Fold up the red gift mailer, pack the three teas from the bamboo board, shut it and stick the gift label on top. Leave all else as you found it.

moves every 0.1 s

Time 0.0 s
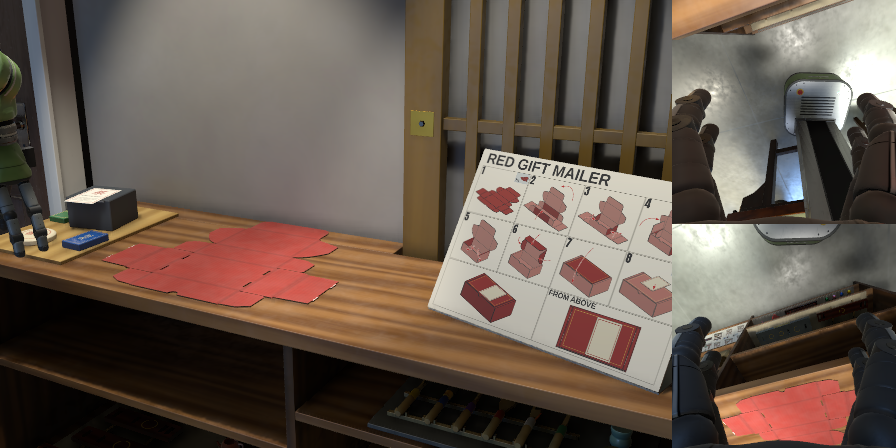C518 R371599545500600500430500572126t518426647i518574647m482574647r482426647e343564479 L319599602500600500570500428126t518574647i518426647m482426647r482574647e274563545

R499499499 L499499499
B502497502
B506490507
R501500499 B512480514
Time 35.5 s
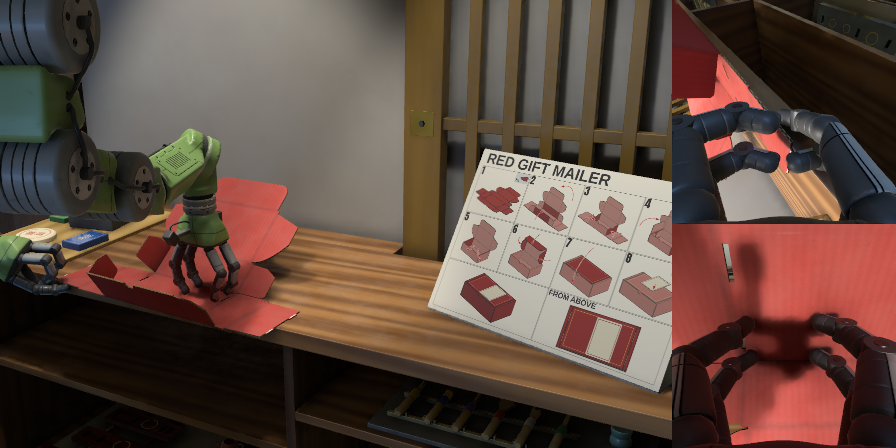C518 R439640587500600502414499551051t518467647i518534647m482533646r482466647e424570511 L366645606583556498448579532000t500500647i518489608m482489608r482512608e328588535

L506467504495508504500
Rt500503500i500503502r500503500 L509460502495510504500
L512464498493511504500t500500499
L516466494493511504500
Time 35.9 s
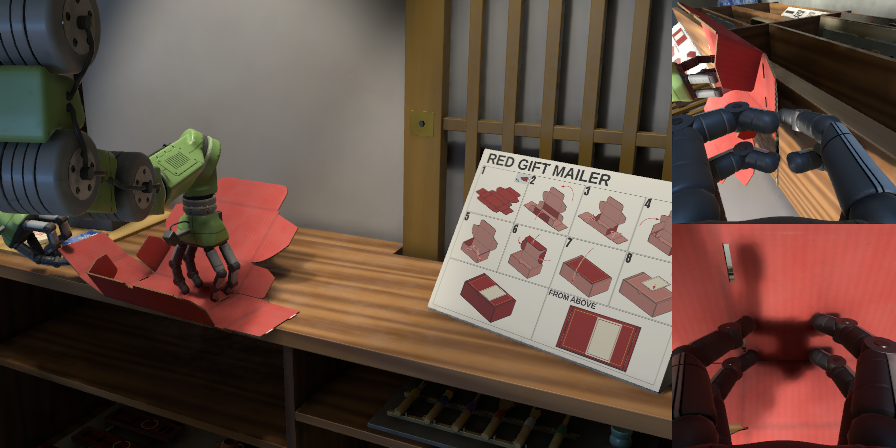C518 R439640587500600502414499551051t518467647i518534647m482533646r482466647e424570511 L369629606578560483447579532000t500501647i518489608m482489608r482511608e328583540

L519467491493511504500
Rr500503501 L523471488493510504500t500498499
Ri500502502 L527475487493510504500
L529480485493511503500t500497499
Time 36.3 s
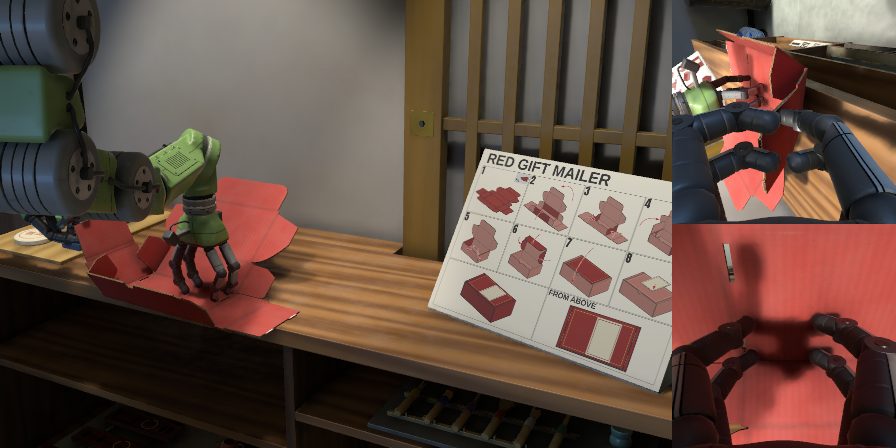C518 R439640587500600502414499551051t518467647i518534647m482533646r482466647e424570511 L379617600571562466447578532000t500501647i518489608m482489608r482511608e331576544

Rr500503500 L531484484493511503500
Ri500501502 L533489483493510504500t500497499
Rr500504500 L533494483494509504500
L530498484494508503500
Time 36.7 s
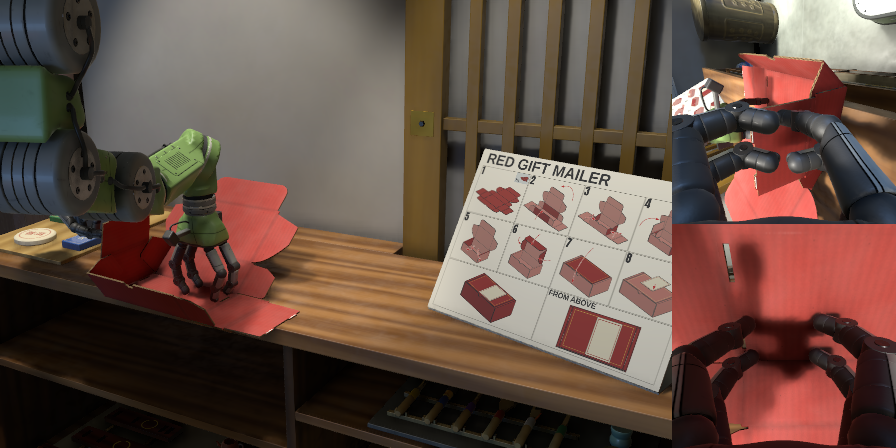C518 R439640587500600502414499551051t518467647i518534647m482533646r482466647e424570511 L392613592561562451447578532000t500499646i518489608m482489608r482511608e335571548

L525499487495507502500
L515500492
Ri500500502 L503500499
L486501508503496498500
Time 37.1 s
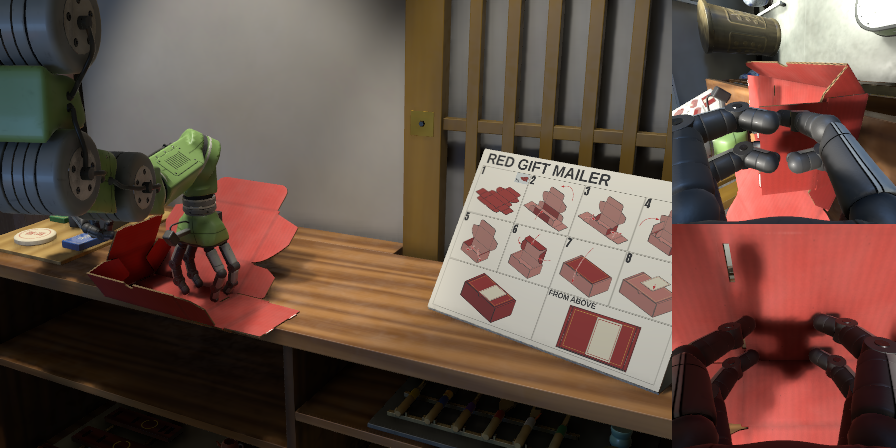C518 R439640587500600502414499551051t518467647i518534647m482533646r482466647e424570511 L396613590559561447448579532000t500498646i518489608m482489608r482511608e338570550

L471503517506492496500t500501500
L460509522507488495500
Ri500499502r500505500 L456514525508487495500t500502501
L458520526509488496500
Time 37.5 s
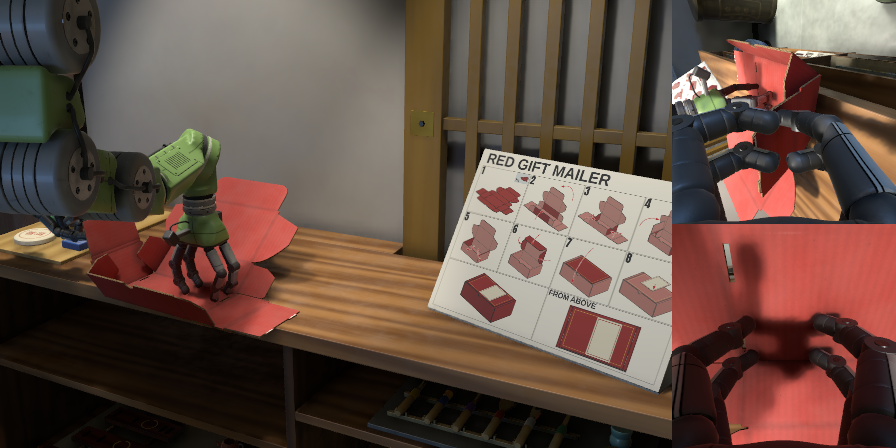C518 R439640587500600502414499551051t518467647i518534647m482533646r482466647e424570511 L380617600571561465448579532000t500500646i518489608m482489608r482511608e332574546

L462521526509491499500
L467506526509502506500
L471489526508512514500
Ri500499502 L474479526507518519500
